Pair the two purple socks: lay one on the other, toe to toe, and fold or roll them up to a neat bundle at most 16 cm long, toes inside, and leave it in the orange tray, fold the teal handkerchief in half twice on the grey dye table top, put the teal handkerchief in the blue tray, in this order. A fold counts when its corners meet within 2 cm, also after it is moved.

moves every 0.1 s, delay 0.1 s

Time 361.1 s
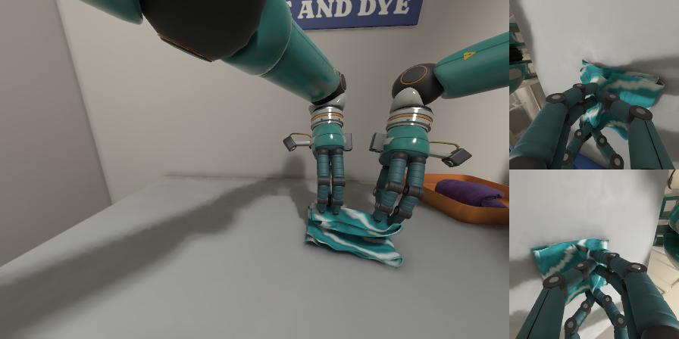C517 R553539311468587462472453416000t500494646i512507646m488508648e611469272 L533537318493588453527547584000t500512645i512498646m488499647e490477288 E506517

L500500500
hold
R498501500500501500500 L498501501500501500500e492497506
R496502500501502500500 L496503501500502499500e483493513
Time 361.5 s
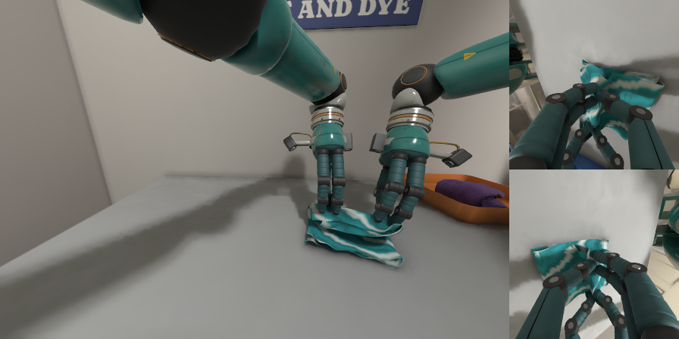C517 R553539311468587462472453416000t500494646i512507646m488508648e611469272 L533537318493588453527547584000t500512645i512498646m488499647e490477288 E506517

R494504499502503499500 L494504502502503499500e476490517
R493505498504503499500 L493505501504504498500
R494506498507503498500 L495507500507504497500
R496506499510502496500 L496506500510502496500
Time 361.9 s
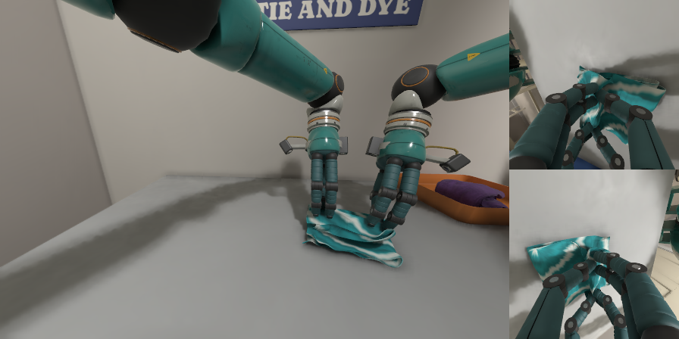C517 R550541310468589467468457416000t500494646i512507646m488508648e612469272 L531539318493590457533543584000t500512645i512498646m488499647e480473295 E506517

R498505499513501495500 L498505499512501495500
R499505499514500495500 L499506499513500495500
R500506499513500495500 L500506499513500495500
R500506499512500495500e504491495 L500506499512500495500
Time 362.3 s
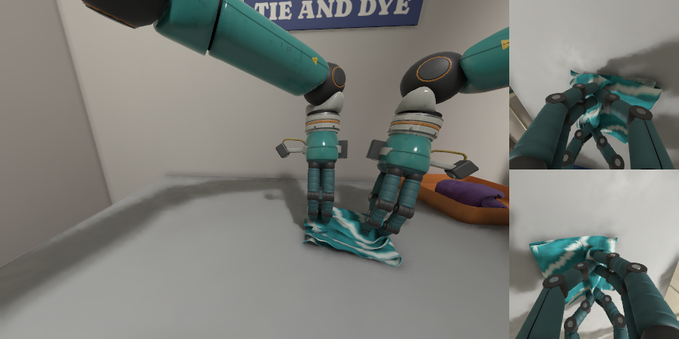C517 R550544310474596485464477410000t500494646i512507646m488507648e615466268 L530542319499597475536524590000t500512645i512498646m488499647e467466301 E506517

R500504500509500496500 L499505499509500496500
R500502500506500498500 L499503499506500497500
hold
hold
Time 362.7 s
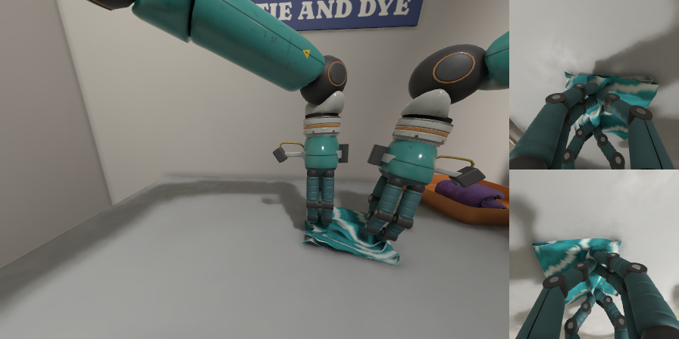C517 R550545310479598497463489408000t500494646i512507646m488507648e616464267 L530543318505599487537510592000t500512645i512498646m488499647e461461303 E506517

hold
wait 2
R501501501
hold
hold
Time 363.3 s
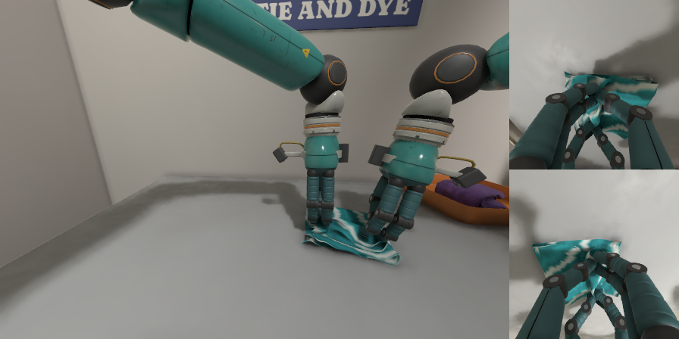C517 R550545311479598497463489408000t500494646i512507646m488507648e616464267 L530543318505599487537510592000t500512645i512498646m488499647e460461303 E506517

hold
R500501498502500499500 L499504498501500500500
R499502497503500498500 L498504496503500500500
R498503496503500499500 L497505496503500499500
R498504496503500499500 L498506497503500499500
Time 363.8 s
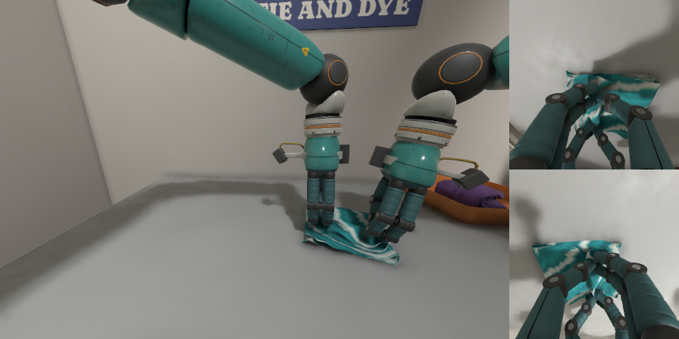C517 R550546310480598499463492407000t500494646i512507646m488507648e617463266 L530544318506599489537508593000t500512645i512498646m488499647e459460303 E506517

R499504497503500499500 L498505498503500499500
R499504497503500499500 L499503498503500499500
L499502499
hold
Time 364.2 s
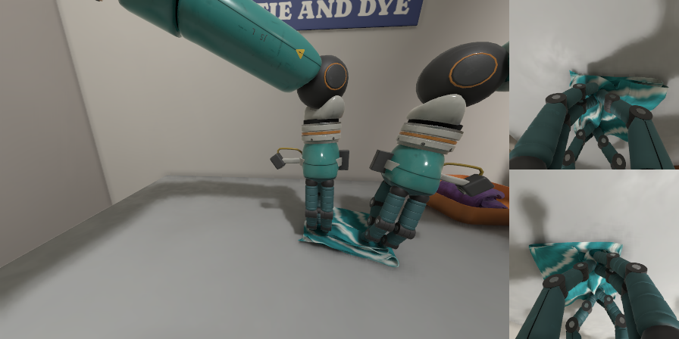C517 R549547309481598504463497407000t500494646i512507646m488507648e617464265 L529546316508600494537503593000t500512645i512498646m488499647e458459303 E506517

hold
L500502500
R501503500 Lm500513493
Rt500512493i500492496m500489494 L499502500t500489495i500505497m500507496
Rt500500497i500500498m500499497 Lt500497499i500495500m500496499
Rt500492499i500506500m500506498 Lt500503501i500489501m500488500
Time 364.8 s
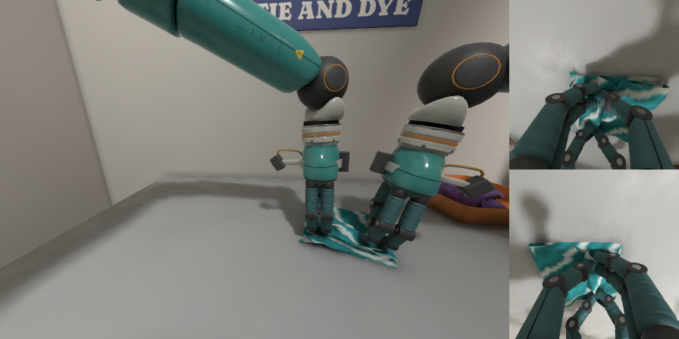C517 R549547309481598505463497407000t500494646i512508646m488507647e617464266 L529546316508600494537502593000t500511645i512498646m488498647e458459303 E506517

Rt500490501i500507501m500507500 Lt500504501i500488501m500488500
Rt500490502i500508502m500508501 Lt500505501i500489501m500490500
Rt500492501i500508502m500505501 Lt500504501i500492501m500496500
Ri500508502m500502500 Lt500504500i500494501
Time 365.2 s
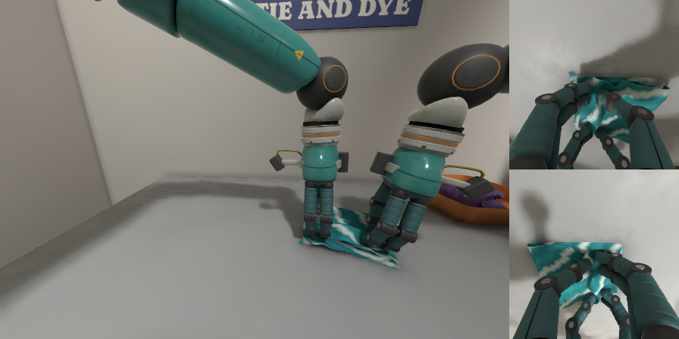C517 R549548309482598505463497407010t500485645i512510645m488514647e617464265 L529546316508600494537503593011t500514645i512486646m488486646e458459303 E506517

Rt500495501i500509503 Lt500504500i500495501m500499500
R500501499t500496501i500509503 L500501499
Rt500494501i500512503m500503500 Lt500506501i500495501m500497500
Ri500513503 L499501498
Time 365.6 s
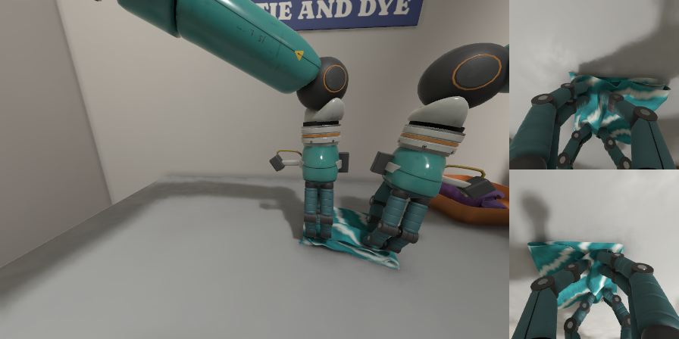C517 R549547308482598505463497407015t500482645i512513645m488515646e617464265 L529546316508600494537503593016t500517645i512483646m488485646e458459303 E506517

R499502499t500492500i500515502m500505500 L499501497t500508500i500492500m500495500
R499502498i500514502 L499501497t500507500
Rt500493500i500515502m500505500 L499501497t500508500i500491500m500495500
R500502498t500495500i500513502 L499501498t500507501m500496500
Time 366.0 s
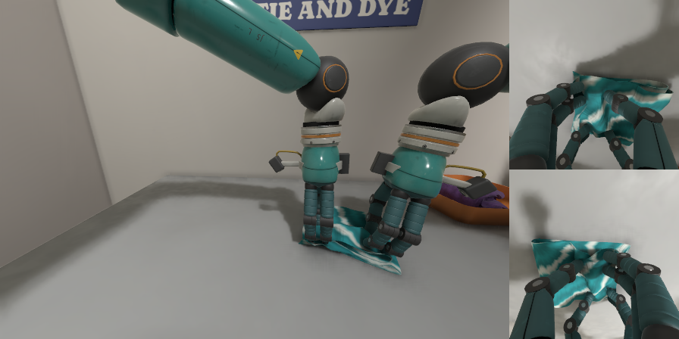C517 R549547308482598504463497407029t500475645i512522646m488520646e617464265 L529546315508600494537503593028t500524645i512476646m488480646e457458303 E506517

R499502498t500494500i500515501m500506500 L499500498t500508501i500497500m500494500
R499503498m500504500 L499500498t500507501i500501500
R499502498t500494500i500514501m500505500 L499500498t500508500i500499500m500495500
R500499498t500498500 L499498499t500506500i500499500
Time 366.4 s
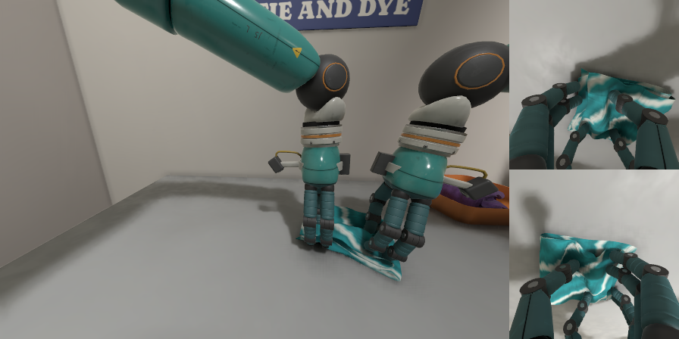C517 R549547308482598504463497407042t500469645i512531646m488525646e617464265 L528546314508600494537502593040t500531646i512473647m488474647e457458303 E506517

R500495499500500499500t500501500i500506501m500499500 L500494500i500499500
R500491499t500507499i500494499m500494499 L500490500i500501500m500501500
R500488499501500499500t500513498i500485498m500490498 L499488501t500492499i500505499m500506499
R501482497500500497500t500501500i500495499m500503500 L498482502501500500500t500485497i500510498m500510498
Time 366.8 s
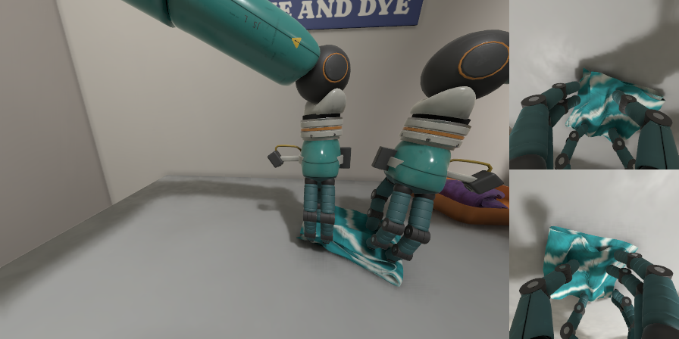C517 R549545307483598504463498407041t500471645i512534647m488524646e618463265 L528543313508600494537502593046t500535645i512472647m488473647e456456303 E506517

R502477496500500496500t500500501i500499500m500500501 L498476502502500500500t500496500i500499500m500498500
R502479496t500495501i500501501m500507501 L499479502
R501486498500501498500 L499486501i500494501
R500494499i500499500 L499494501500500500500
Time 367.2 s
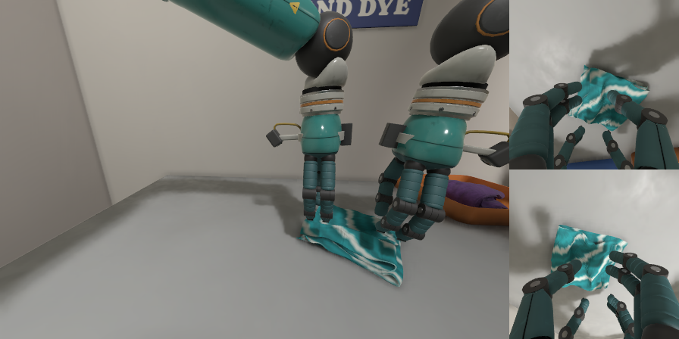C517 R550536306487599505463500407038t500472645i512530647m488525647e618458264 L527535314508600496537501593038t500529645i512474646m488474646e454451303 E506517

hold
Rt500499500 L500500500
hold
L500500500
L498501501499500497500
L496502503498501494500
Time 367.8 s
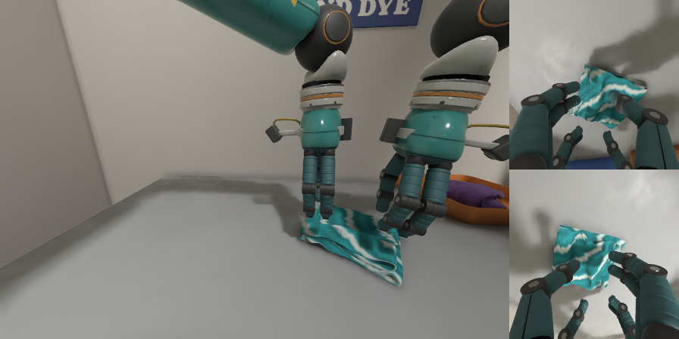C517 R550535305488599505462500407041t500470645i512529646m488528647e618457264 L527533314508600496537500593040t500530645i512472646m488472646e452450303 E506517

L494502504496501490500
L492503505494501486500e467512505
L489504507493502484500
L489504507493502483500
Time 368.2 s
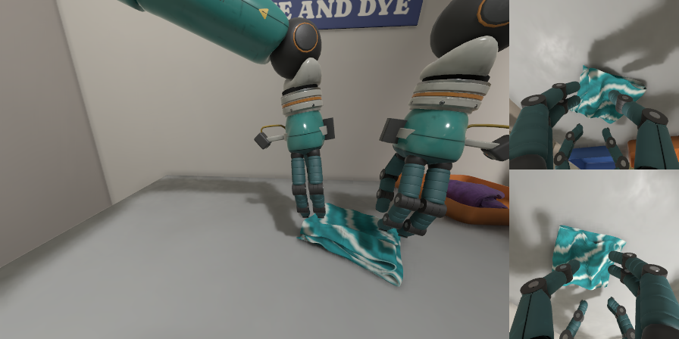C517 R550535305488599505462500407041t500470645i512529646m488528647e618457264 L525534316522597491538500592041t500530645i512472646m488472646e443453304 E506517

L490505506493501482500
L490508505493501482500
L491510504493502483500
L492512503492502483500
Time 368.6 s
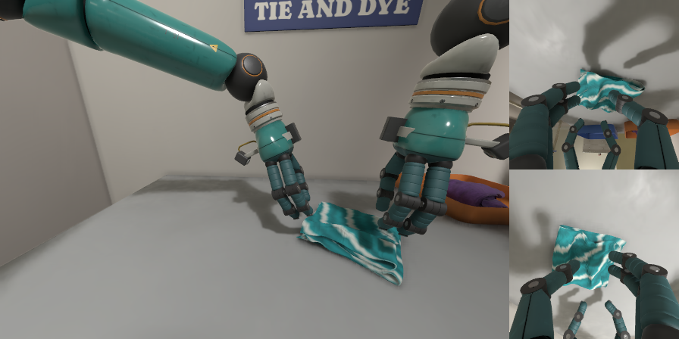C517 R550535305488599505462500407041t500470645i512529646m488528647e618457264 L521536319546587480541500591041t500530645i512472646m488472646e427464305 E506517

L493513502492502483500
L493512502493501485500
L494509502495501489500
L496506501497501492500
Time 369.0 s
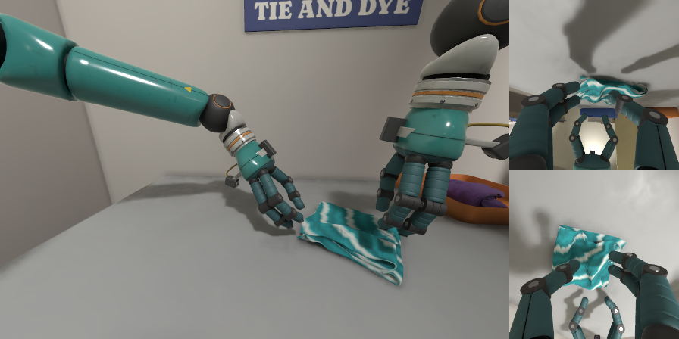C517 R550535305488599505462500407041t500470645i512529646m488528647e618457264 L518540320564570469543500590041t500530645i512472646m488472646e417480302 E506517

L499503500
hold
hold
hold
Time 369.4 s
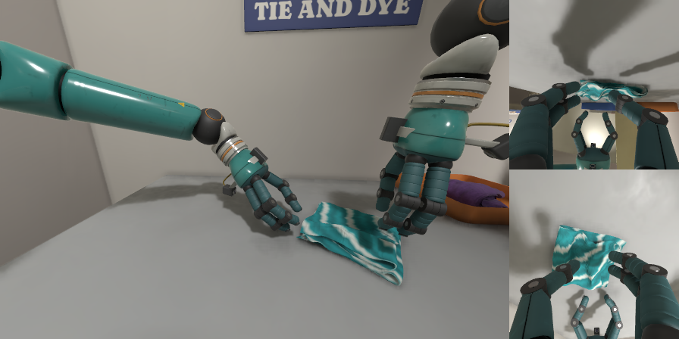C517 R550535305488599505462500407041t500470645i512529646m488528647e618457264 L517542320569565467544499590041t500530645i512472646m488472646e415485301 E506517

hold
hold
L501500499
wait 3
R501501502500502500500t500508500i500492500m500492500 L502499499502500500500
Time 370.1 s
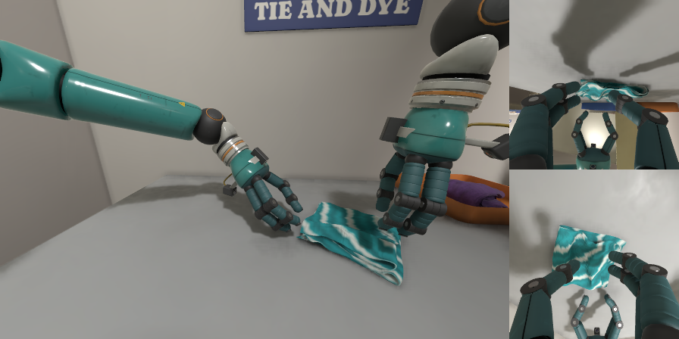C517 R550535305488599505462500407041t500470645i512529646m488528647e618457264 L517542320569565467544499590041t500530645i512472646m488472646e415485301 E506517

R501502505500504499500t500512500i500488500m500488500e497497503 L504497498505501501500
R501504508499508499500t500503500i500499500m500499500 L506495497509502503500
R502506512499512498500t500505499i500496499m500496499 L509492495513503504500
R503508513498514498500t500503500i500497500m500496500 L511491495515503504500
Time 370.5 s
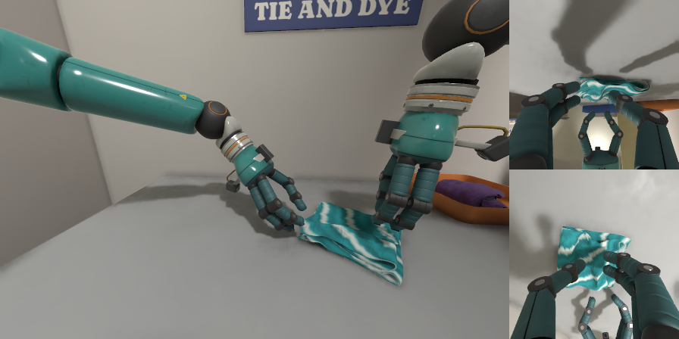C517 R550536308489599505454500411027t500478645i512522646m488522647e617457265 L520540319566569472546492589041t500530645i512472646m488472646e416482301 E506517

R502507513498513498500t500505499i500496499m500496499 L512491495515503505500
R501509512498511497500t500509497i500493498m500493498 L513494494513502504500
R502512510498509497500t500501500i500498500m500498500 L514498494510502503500
R501515507498505498500t500501500i500499500m500498500 L513504495506501502500
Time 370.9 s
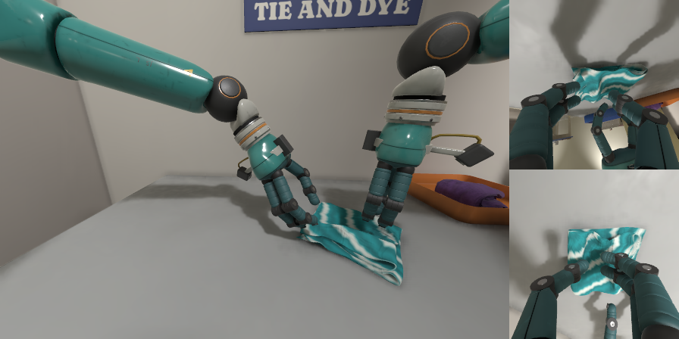C517 R551540314494600504439499421014t500485643i512516645m488516645e613459269 L525538316561578485550477583041t500530645i512472646m488472646e419472303 E506517

R500515505498502499500t500506498i500495499m500495499 L511507496
R500513503t500500501i500500501m500500501 L507510497
R500510501t500504499i500497499m500497499 L503510499
R500507500t500494502i500502501m500503501 L501507500
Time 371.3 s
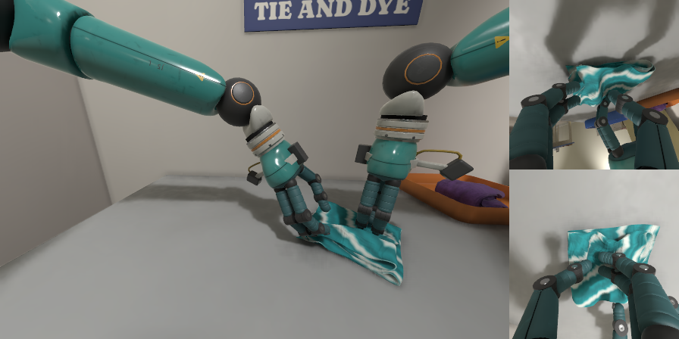C517 R551546315496600501436498423010t500487644i512515646m488514646e611463272 L529541315560579488551474582041t500530645i512472646m488472646e425471305 E506517

R500504500t500495502i500502501m500503501 L500504500
L500502500
Rt500497501
Rt500497501
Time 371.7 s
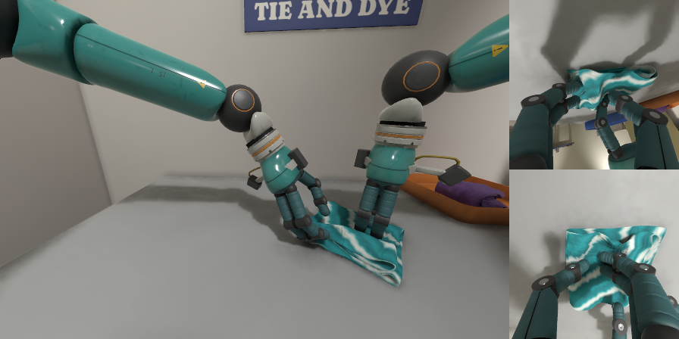C517 R551547315496600502436499423015t500484645i512516646m488516646e611463273 L529543315560579488551474582041t500530645i512472646m488472646e425472305 E506517

Rt500497501
Rt500497501
R500501500t500496501i500502501 L499500500
L498501500
L496501501
L494501501
R500501500t500498501 L494500501
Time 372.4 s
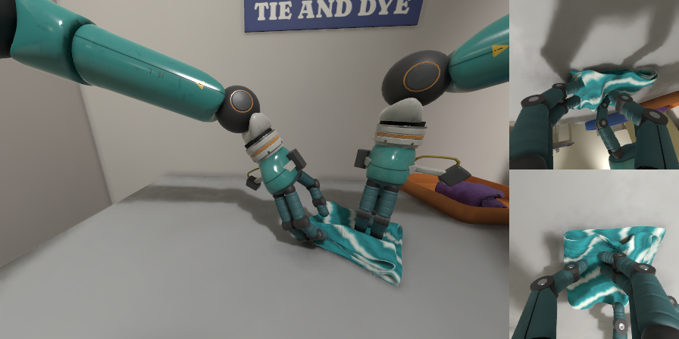C517 R551547315496600502436499423017t500482645i512516647m488516647e611463273 L528543315560579488551474582041t500530645i512472646m488472646e424472304 E506517

L494500502
L493501502
Ri500502501 L493501501e496497499
L495501500
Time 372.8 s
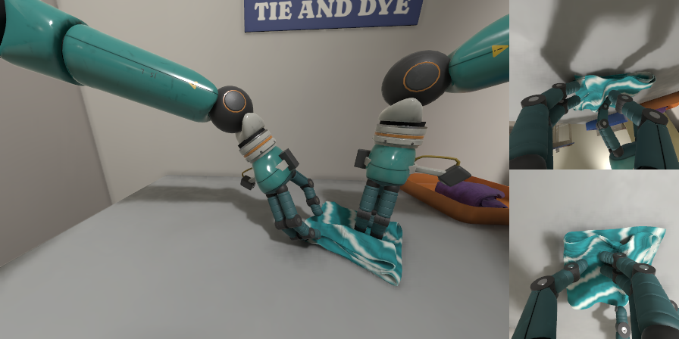C517 R551547315496600502436498423017t500482646i512516646m488516647e611463273 L525543316560579488551474582041t500530645i512472646m488472646e421472304 E506517

L496501501
Ri500503501 L496502500
Rt500499501 L497499501
L498496501
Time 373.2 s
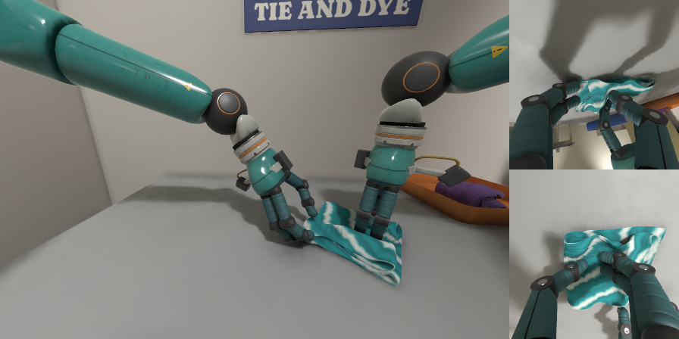C517 R551548315496600501436498423017t500482646i512516647m488516647e610464273 L523544316560579488551474582041t500530645i512472646m488472646e420472303 E506517

L498492500
Rt500499500 L497488500
L496486500
L497491500
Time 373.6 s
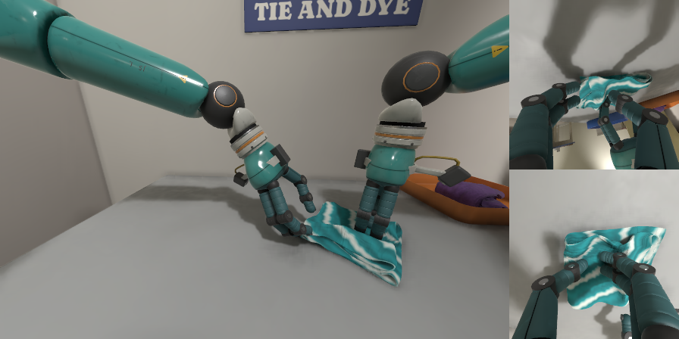C517 R551548315496600502436498423017t500482646i512516647m488516647e610464272 L522541316560579488551474582041t500530645i512472646m488472646e418470303 E506517

L499497500
hold
hold
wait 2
Ri500503500 L500501501498501500500
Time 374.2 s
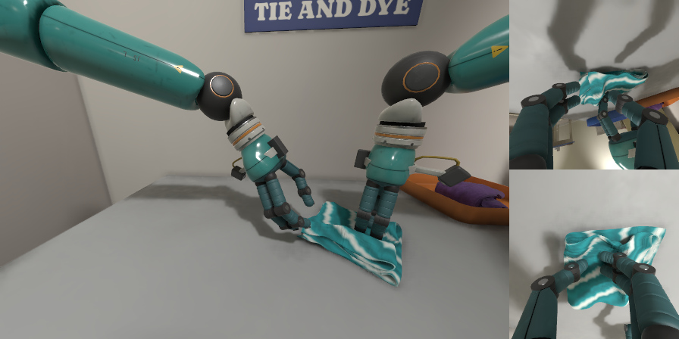C517 R551548315496600502436498423017t500482646i512516647m488516647e610464272 L521538316560579488551474582041t500530645i512472646m488472646e417469303 E506517

L500501503496502499500
L499502506492503497500
Rt500499500i500503501 L498503508489504496500
L498504508488504495500
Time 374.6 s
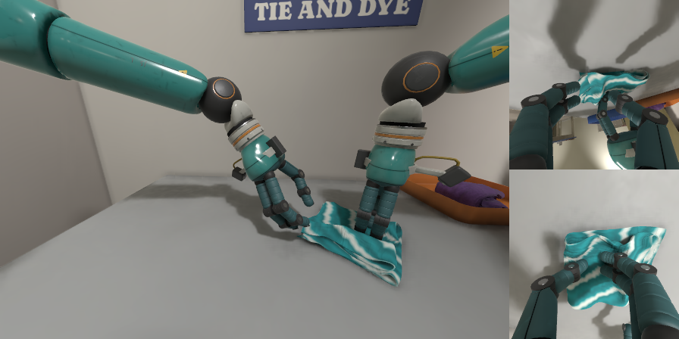C517 R551548315496600502436499423018t500482646i512517646m488516647e610464272 L521539317561577481553479582041t500530645i512472646m488472646e418473303 E506517

L498504509487505495500
Ri500502501 L499506509487505495500
L500507508487505494500
L502508507488506494500
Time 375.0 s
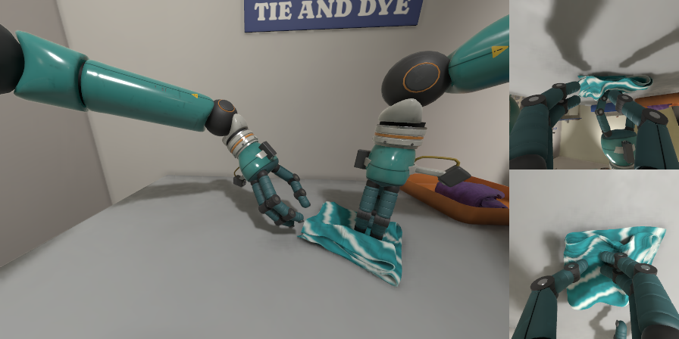C517 R551548315496600502436499423018t500482645i512517646m488516647e610464272 L520540321564567462557491581041t500530645i512472646m488472646e421484302 E506517

L503509507489506495500
Ri500502501 L503507505492504497500
L502505503495502498500
hold
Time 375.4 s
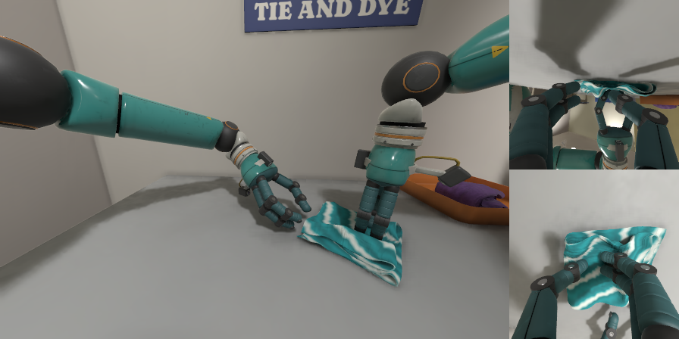C517 R551548315496600501436498423018t500482645i512517646m488516647e610464272 L521543323565555447564499577041t500530645i512472646m488472646e432492302 E506517

Rt500499500i500501501 L500501501
Rt500500501 L500500501500500500500
Rt500500501
hold
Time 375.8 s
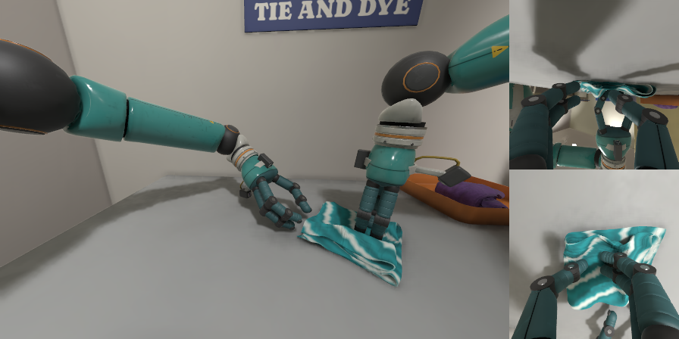C517 R551548315496600501436498423017t500482646i512517647m488516647e610464272 L521544323565553446564500577041t500530645i512472646m488472646e434493302 E506517

Rt500500499
L501496502502500502500
L502491505505500505500
L505484509508500509500
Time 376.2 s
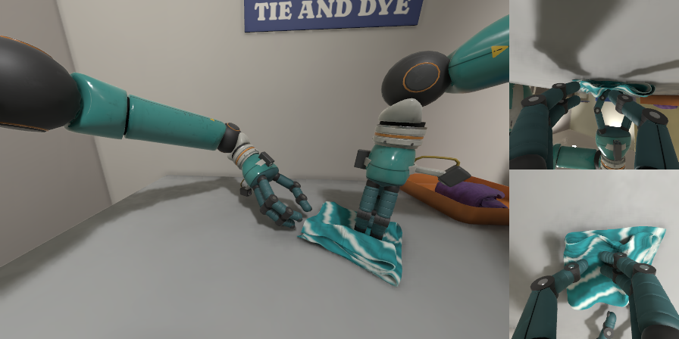C517 R551548315496600501436498423017t500483645i512517647m488516647e611464272 L522543324564555447564500577041t500530645i512472646m488472646e434492302 E506517

L509481512511500513500
L515484514513499514500
Rt500500501 L521490515515499514500
L526495515516499515500
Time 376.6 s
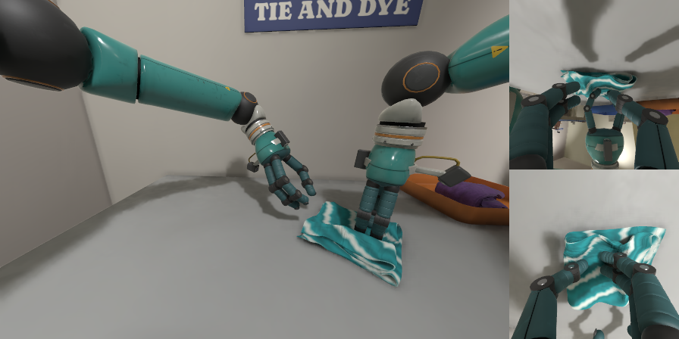C517 R551548315496600501436498423017t500482645i512517647m488516647e610464273 L526536329552574458564498577041t500530645i512472646m488472646e438481305 E506517

L528498516516499514500
L529500515515499514500
L528501514515499514500
L527503511515499513500
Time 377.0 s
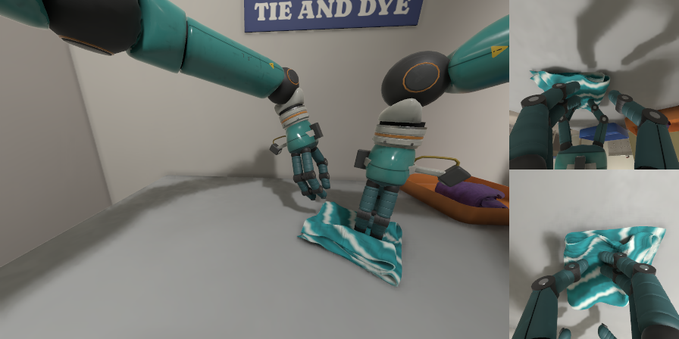C517 R551548315496600501436498423017t500483646i512517647m488516647e610464273 L538536336535591478564494577041t500530645i512472646m488472646e456471304 E506517

L524506508513499512500
Rt500499500 L519508504510499511500
L514510501508499509500
L508510499505499505500
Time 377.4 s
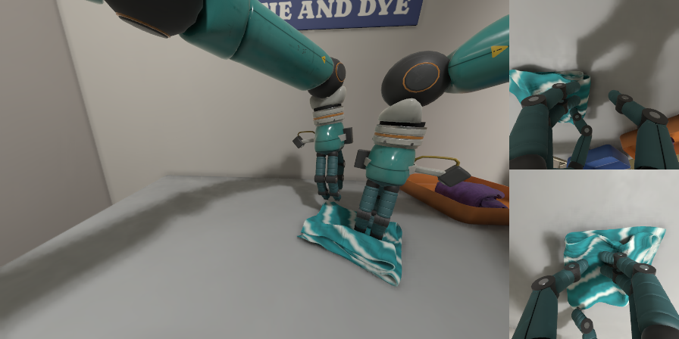C517 R551548315496600501436498423017t500483646i512517647m488516647e610464273 L547539339519598495564491576041t500530645i512472646m488472646e477470297 E506517

L503509499502500502500
L499508499501500501500
L498508497
L498506497
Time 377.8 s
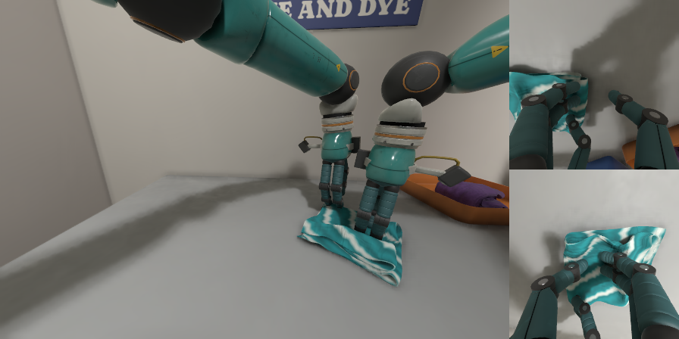C517 R551548315496600501436498423017t500482646i512517647m488516647e610464272 L548543339515599499564491576041t500530645i512472646m488472646e481472294 E506517

L498506497
Rt500500499 L498504498
hold
L500501500
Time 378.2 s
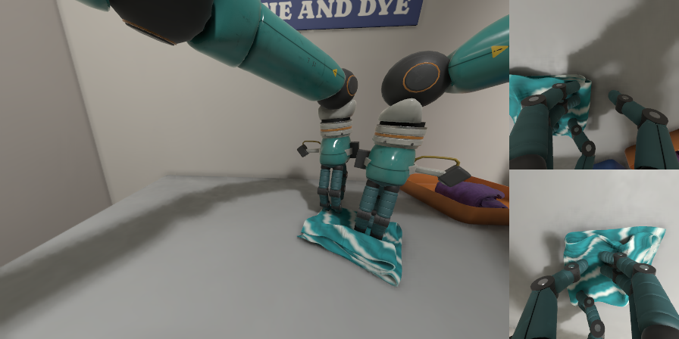C517 R551548315496600501436498423017t500483645i512517647m488516647e610464273 L547545338515599499564491577041t500530645i512472646m488472646e479472296 E506517

Rt500500501
Rt500500501
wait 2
R500498500t500495500i500505500m500504500 L499496500500500499500
R500494500t500493500i500508500m500506500 L498490500499500498500
R500488500501500500500t500493500i500508500 L496483500498500497500
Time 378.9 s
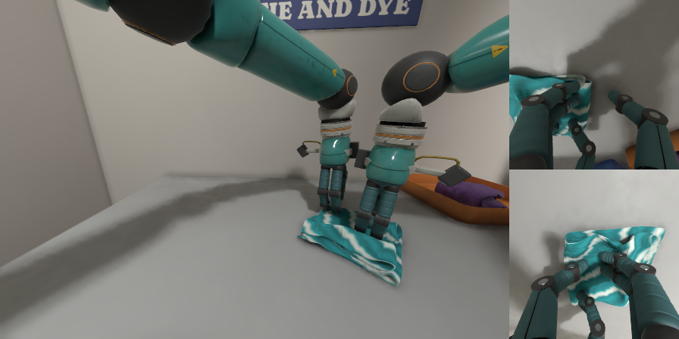C517 R551547315496600501436498423018t500482646i512517647m488517647e611463272 L547544338515599499564491577041t500530645i512472646m488472646e478471296 E506517

R499484500t500497500i500503500 L493479497498500495500
R498486498501500500500t500500499i500499500 L489482492498498491500
R496490496501500501500t500501500 L485488486497497488500
R495493496502500501500 L481495481495496485500e443490514
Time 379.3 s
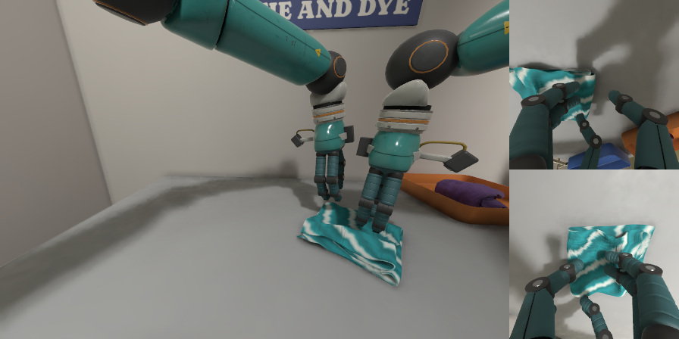C517 R551542315496600503436499423030t500476645i512523647m488522647e611461271 L544536336524597497562487577041t500530645i512472646m488472646e467465301 E506517

R495495496 L480498477495496484500
R495496495501500501500 L479500475495495484500
R495497495501500502500 L480500475495495484500
R494498494 L481502476495496484500
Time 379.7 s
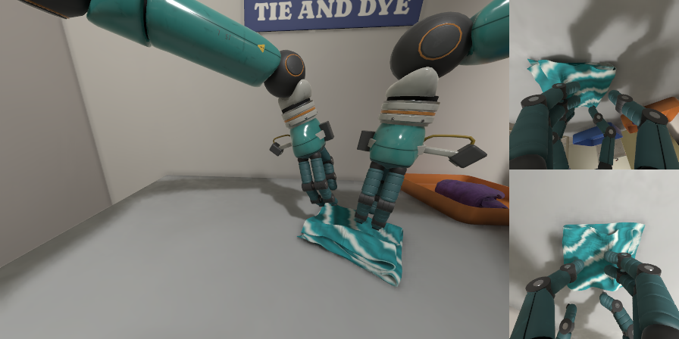C517 R549539313494600505436500423029t500477645i512522647m488522647e612459270 L536535327545589493553479583041t500530645i512472646m488472646e442462306 E506517

R493500493500500501500 L483504476495496484500
R490505493 L486510478495495485500
R489509493e494501506 L489514482495496487500
R491511494 L494515488496498491500
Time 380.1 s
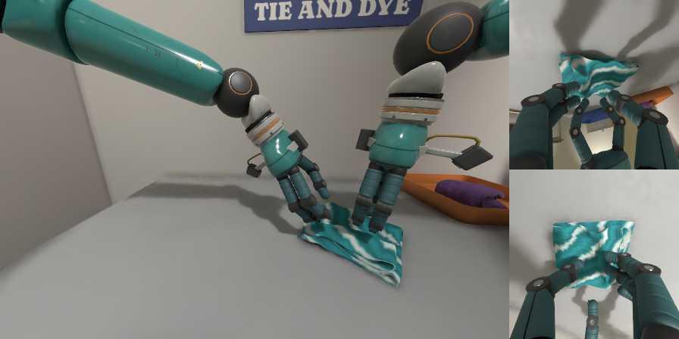C517 R546539310492600506436500423029t500477645i512522647m488522647e612460271 L529536317566575492541474588041t500530645i512472646m488472646e422467304 E506517

R494511497 L497512493498499495500
R497511498 L499510496
R500509499500500499500 L500508499
R500506500 L500506500
